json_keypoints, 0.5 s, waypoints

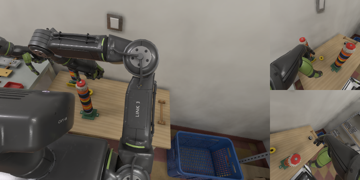R 375 14 395, 1 0 -100, 46 -89 0, 66, tips 15 6 124, 24 88 126, 6 87 125, -10 40 66, -22 39 60. L 437 260 337, -17 -47 -87, -94 35 0, 48, tips 15 -4 125, 15 -90 126, 6 -43 74, -10 -41 66, -22 -39 59. Base. Camera -17 -174 868, 61 -3 -79, 11 -99 13
{"right": {"points": [373.1, 14.0, 515.4, 354.9, 52.6, 395.2, 394.6, -24.0, 395.6], "thumb": [14.8, 6.1, 124.2], "index": [23.8, 87.7, 125.6], "middle": [6.1, 87.0, 125.0], "ring": [-10.2, 40.4, 65.7], "little": [-21.5, 38.8, 59.8]}, "left": {"points": [457.3, 316.5, 441.3, 405.0, 272.0, 337.3, 468.3, 248.7, 337.3], "thumb": [14.7, -4.0, 124.6], "index": [14.9, -89.7, 125.8], "middle": [5.7, -43.4, 74.1], "ring": [-10.4, -40.6, 66.5], "little": [-21.7, -39.5, 59.4]}, "base": [0.0, 0.0, 0.000]}

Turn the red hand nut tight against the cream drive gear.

{"right": {"points": [351.0, -65.9, 521.0, 320.1, -37.2, 400.6, 383.9, -95.1, 401.3], "thumb": [15.0, 5.7, 124.3], "index": [23.9, 88.2, 125.6], "middle": [5.7, 87.9, 124.8], "ring": [-10.3, 40.5, 65.8], "little": [-21.6, 38.8, 59.5]}, "left": {"points": [457.4, 316.5, 441.1, 405.0, 272.1, 337.0, 468.3, 248.9, 336.9], "thumb": [14.7, -3.9, 124.7], "index": [14.8, -90.5, 125.6], "middle": [6.2, -43.7, 73.4], "little": [-21.2, -39.5, 59.2]}}
